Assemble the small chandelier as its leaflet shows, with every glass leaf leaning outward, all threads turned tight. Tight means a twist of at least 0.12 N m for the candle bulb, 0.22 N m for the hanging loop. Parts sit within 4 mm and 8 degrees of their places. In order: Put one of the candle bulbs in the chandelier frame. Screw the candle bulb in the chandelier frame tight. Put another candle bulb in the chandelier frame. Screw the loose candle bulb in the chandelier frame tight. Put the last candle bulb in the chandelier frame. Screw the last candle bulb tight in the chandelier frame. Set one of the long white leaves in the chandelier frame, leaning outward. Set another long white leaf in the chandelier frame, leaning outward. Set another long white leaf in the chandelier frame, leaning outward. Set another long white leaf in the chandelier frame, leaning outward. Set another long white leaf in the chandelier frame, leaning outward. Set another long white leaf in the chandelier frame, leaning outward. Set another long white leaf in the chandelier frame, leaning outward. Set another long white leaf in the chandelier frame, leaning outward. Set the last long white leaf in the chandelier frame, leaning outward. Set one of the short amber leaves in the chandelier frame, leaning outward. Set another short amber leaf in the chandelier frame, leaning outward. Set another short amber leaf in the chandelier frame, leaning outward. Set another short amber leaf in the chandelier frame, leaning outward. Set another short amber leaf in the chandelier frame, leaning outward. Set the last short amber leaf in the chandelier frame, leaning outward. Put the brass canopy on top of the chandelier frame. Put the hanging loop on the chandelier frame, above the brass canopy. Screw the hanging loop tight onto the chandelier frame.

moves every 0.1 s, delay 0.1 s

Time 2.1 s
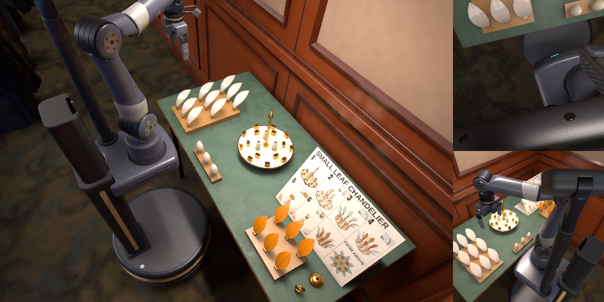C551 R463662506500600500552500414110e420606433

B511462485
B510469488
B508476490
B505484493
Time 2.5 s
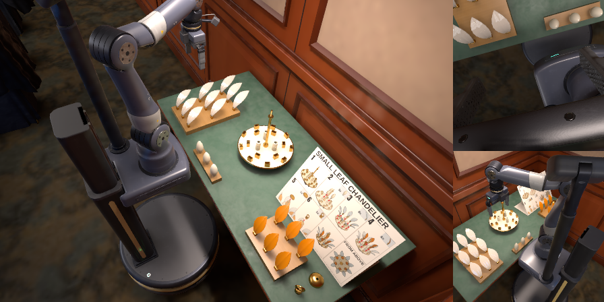C551 R477662494500600500548500412110e431606423

B502492497
hold
hold
hold
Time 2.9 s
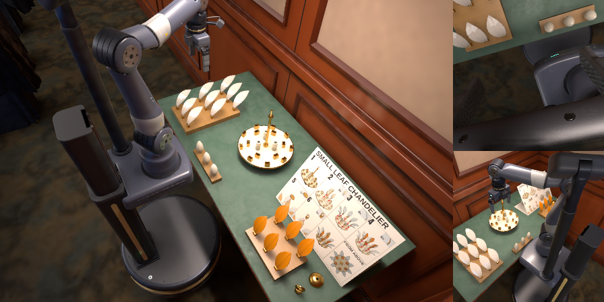C551 R478662492500600500548500412110e433606421

hold
R505515486498500503500
R509531473497500506460
R511541464496500508460
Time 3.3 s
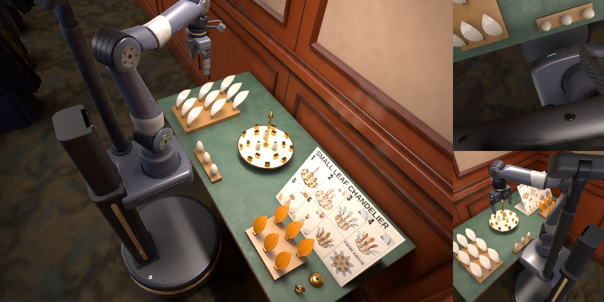C551 R480669487495600498548500412107e432606421

R512544461495500509460
R512546460495500509460
R513546460495500509463
R513546460494500509500
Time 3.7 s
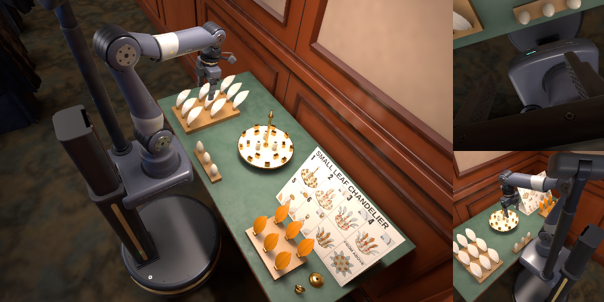C551 R485689470481598491548501412071e433605426

R513546461494500509500
R513546460494500509500
R513546460494500509500
R512547462495500508500
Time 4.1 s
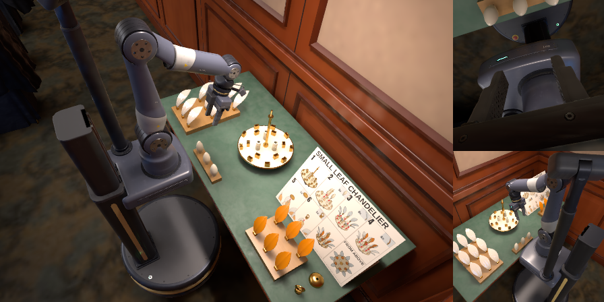C551 R491709453467593483547501412052e448606434

R511549465495500507500
R507550473496500505500
R504549483498499503500
R501546490498499501500
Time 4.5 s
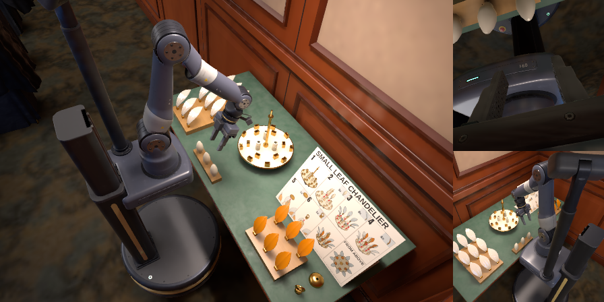C551 R494731441459589479547501412052e470611439

R500544494499500500500
R499540496500500500500
R498534497
R499519499
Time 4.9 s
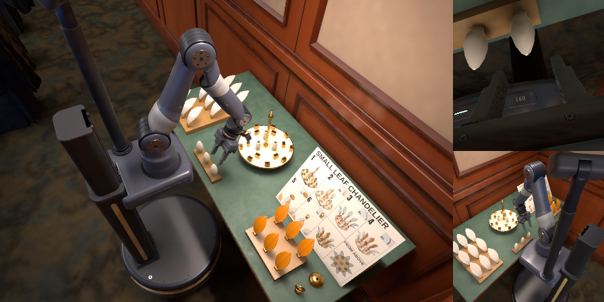C551 R494749439458588478547500412052e486620443

R500505500
hold
hold
hold
R497509499
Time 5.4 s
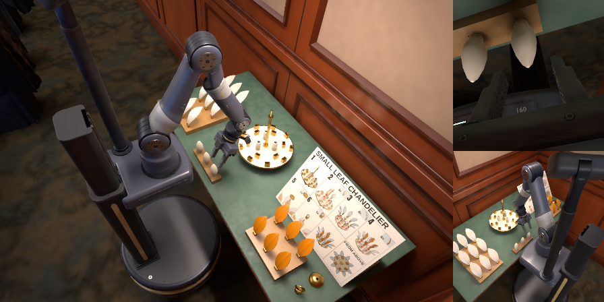C551 R494750439459588478547500412052e487621443

R495519498
R495525498
R495525498
R495522497
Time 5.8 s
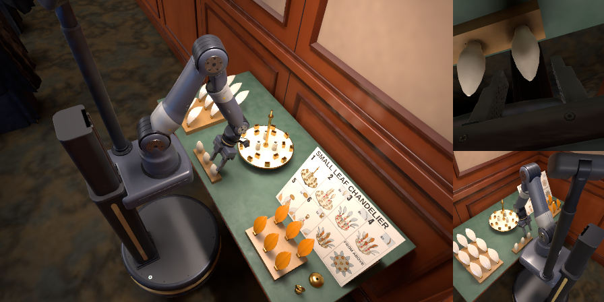C551 R492759439458588478547500412052e495627446

R496518497500500500468
R497510498
hold
hold
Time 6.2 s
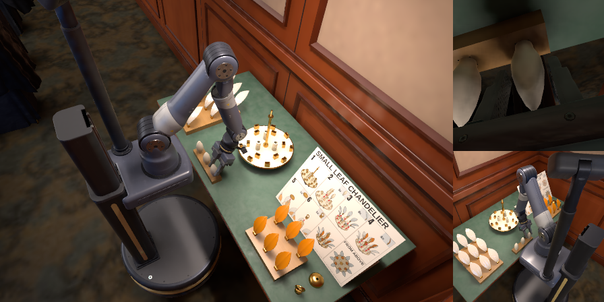C551 R490765438458588478547500412036e499631446

R500500500
hold
R500497500
R500487500
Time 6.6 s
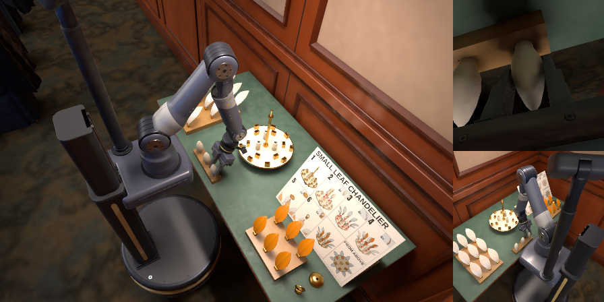C551 R491765438458588478547500412034e499631446

R500475500
R501467500
R504465499
R518467501500502500500
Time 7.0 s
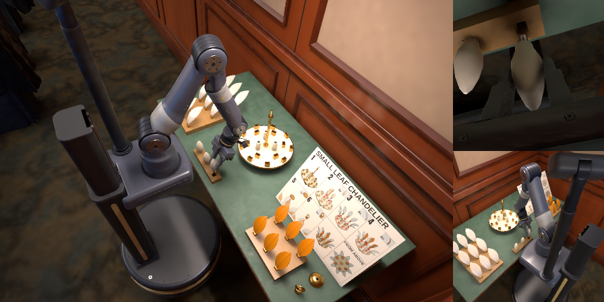C551 R491752438459588478547500412034e488621443

R534469503500503500500
R545472505499503500500
R552474507499504500500
R554477509500504500500
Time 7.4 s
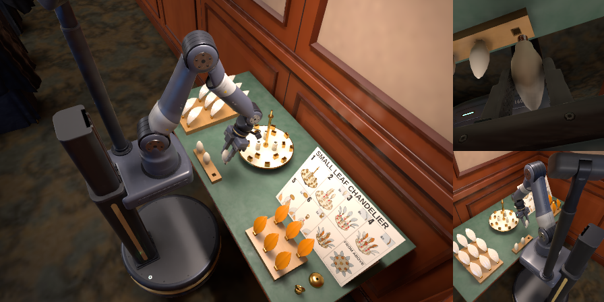C551 R510739441458588480543500410034e486619441

R554479511500504501500
R555480515500505500500
R554483517500505500500
R554485520500505500500
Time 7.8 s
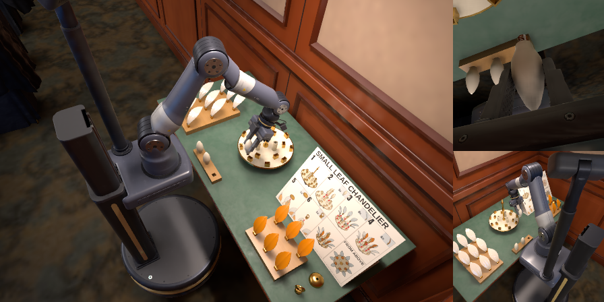C551 R533730447456588483537500407034e495626442

R553487523500504500500
R552489526500504499500
R550493529500505499500
R539504530500504500500
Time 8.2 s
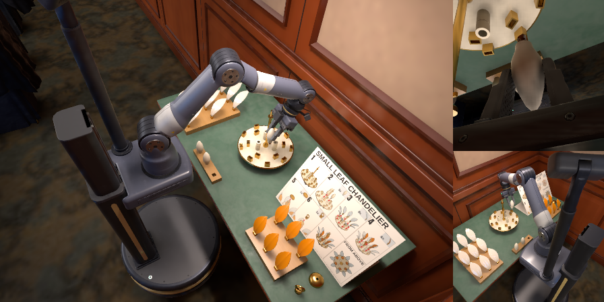C551 R556725458455588485530500405034e507640447

R527516529500503500500
R509524522
R495526514
R493517506501501499500
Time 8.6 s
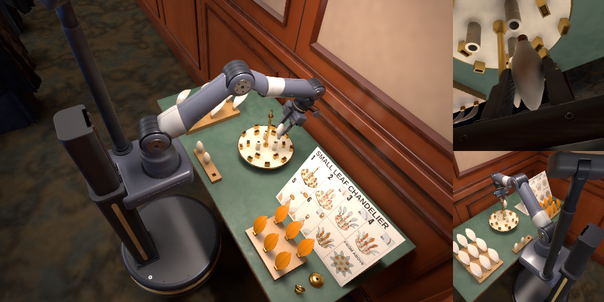C551 R562734468455588486528499404034e514651453

R497506501
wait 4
R499499499
hold
hold
hold
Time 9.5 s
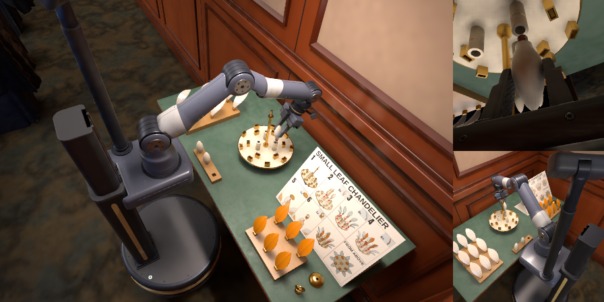C551 R561735469455588487527500404034e513651453

R499500499500491500500
R498501499500482500500
R498502500500475500500
R499503499500471500500
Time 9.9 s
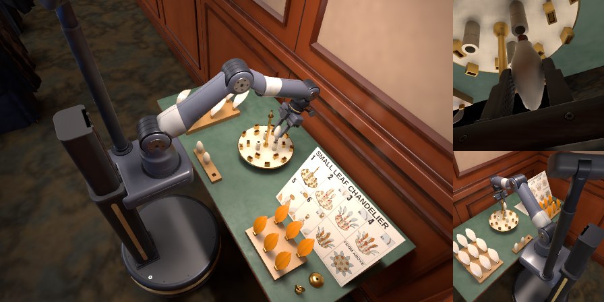C551 R561736468459588477549500413034e512650456

R500503499499472500500
R500503499499476500500
R500504499500484500500
R499507499500493500500
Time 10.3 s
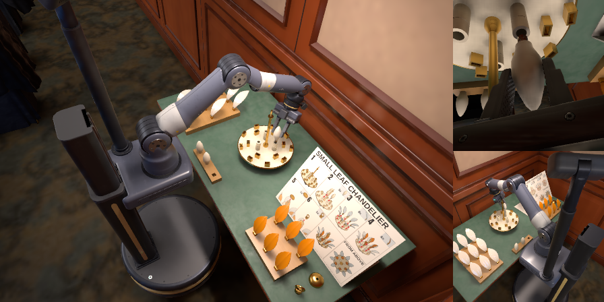C551 R561738468469588464576500435034e510649460

R500510500500497500500
R499510500
R499506499
hold
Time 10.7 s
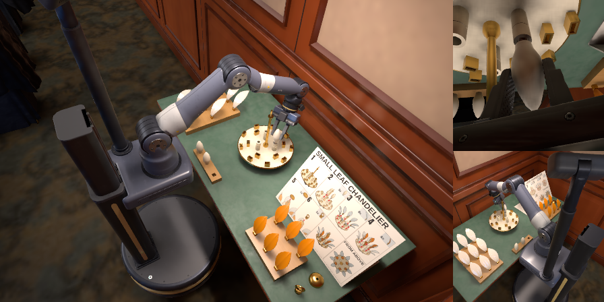C551 R561741468470588463578500437034e510650460

hold
R499502499500511500500
R499502500500522500500
R498502500500532499500
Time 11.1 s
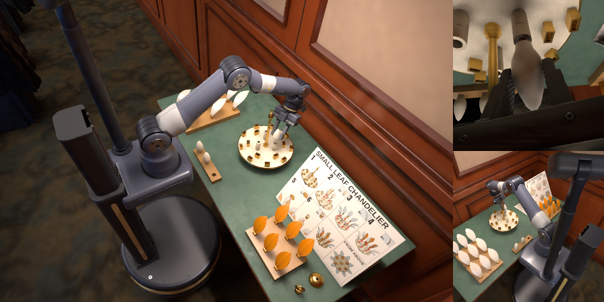C551 R561741468464588468567500426034e512652459

R498502500501539499500
R498503500500542499500
R499503501500542500500
R499503501500542500500
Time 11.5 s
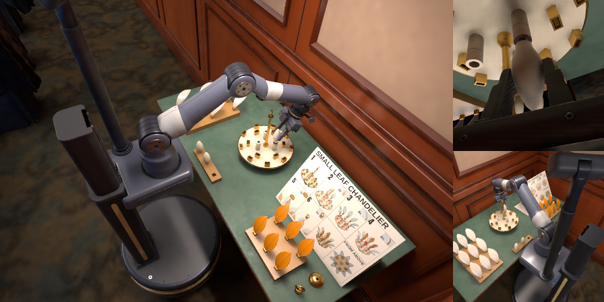C551 R561741469453588494513500401034e516653451

R499503501500542499500
R499503501500543499500
R499503501500543500500
R500502501500543500500
